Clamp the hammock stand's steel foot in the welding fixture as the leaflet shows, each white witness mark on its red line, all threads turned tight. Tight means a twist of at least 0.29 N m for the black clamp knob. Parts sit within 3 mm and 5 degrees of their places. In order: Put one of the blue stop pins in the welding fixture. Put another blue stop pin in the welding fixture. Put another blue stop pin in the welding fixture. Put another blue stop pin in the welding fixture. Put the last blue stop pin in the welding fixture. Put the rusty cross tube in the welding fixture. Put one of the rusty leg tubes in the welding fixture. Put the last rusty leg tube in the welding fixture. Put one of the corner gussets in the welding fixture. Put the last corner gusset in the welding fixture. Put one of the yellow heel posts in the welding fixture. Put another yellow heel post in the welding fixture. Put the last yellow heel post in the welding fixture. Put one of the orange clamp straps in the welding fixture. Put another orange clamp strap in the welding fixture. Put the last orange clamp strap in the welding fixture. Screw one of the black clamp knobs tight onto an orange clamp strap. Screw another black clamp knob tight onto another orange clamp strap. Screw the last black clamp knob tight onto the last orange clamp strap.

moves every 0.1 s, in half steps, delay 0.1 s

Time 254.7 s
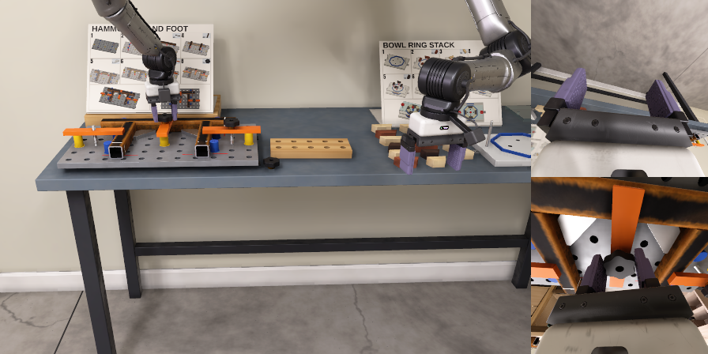C526 R425625605500600500595500532045e404517556 L585607479500600500402500480094e641564538

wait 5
R499500497500502500511
hold
hold
R498500499
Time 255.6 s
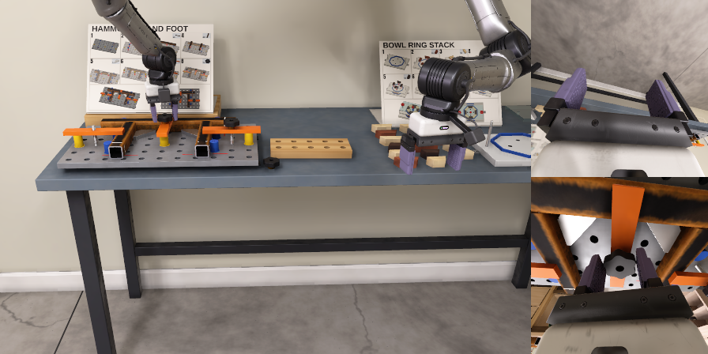C526 R425625605500600500595500531056e404517556 L584607479500600500402500480094e641564538

hold
hold
R500488500
R500466500
R516456495499494502508
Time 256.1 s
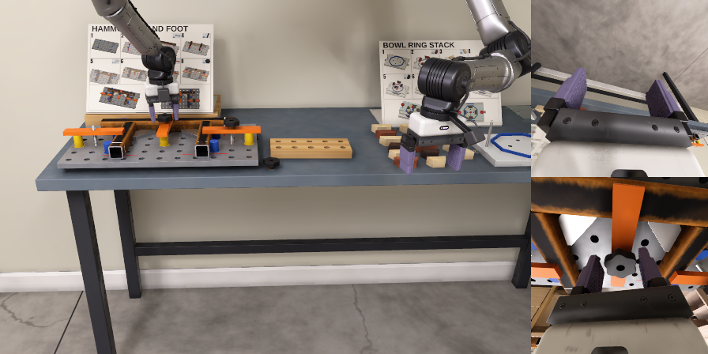C526 R425623605500600500595500531056e404514556 L585607479500600500402500480094e641564538

R545460482500484500500
R575476470500474500500
R587490463498468499500
R595498462500464500500
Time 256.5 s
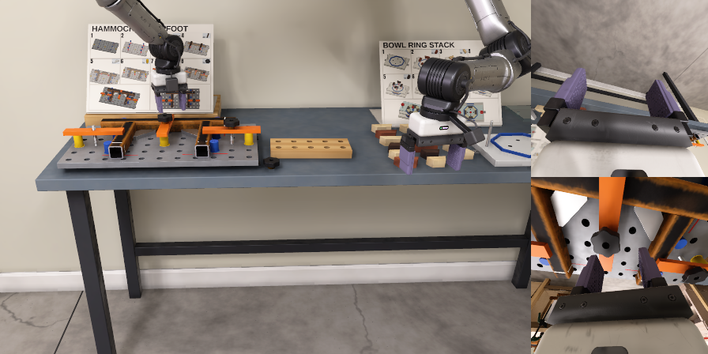C526 R436616600500600500590500544059e403512554 L584607479500600500402500480094e641564538

R597500461500464500500
R597502461500464500500
R596502460500464500500
R596500460500462500500e521558490
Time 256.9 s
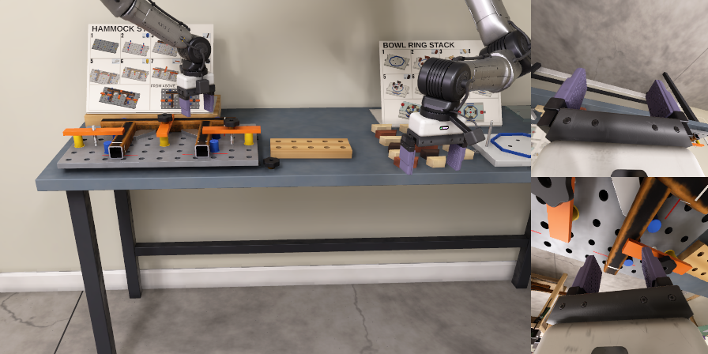C526 R457616592499600500575500566064e406521553 L584607479500600500402500480094e641564538

R595500462501464498500e527564486
R596502460499464497500
R595500462498464499500
R595500462500464500500
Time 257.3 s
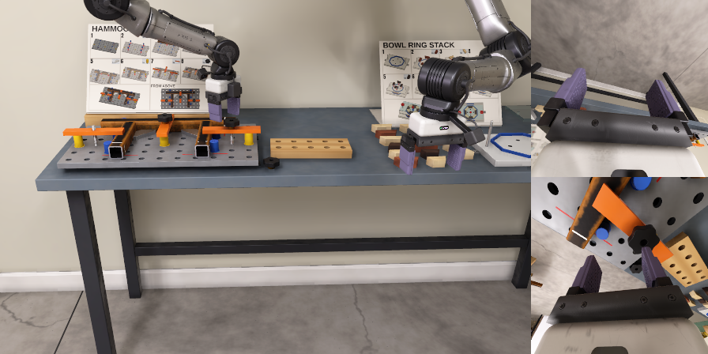C526 R477616583500600500555500584064e413536551 L584607479500600500402500480094e641564538

R596502460500464500500
R590516462500466500500
R581540467500470500500e569576469
R562564475500476500500
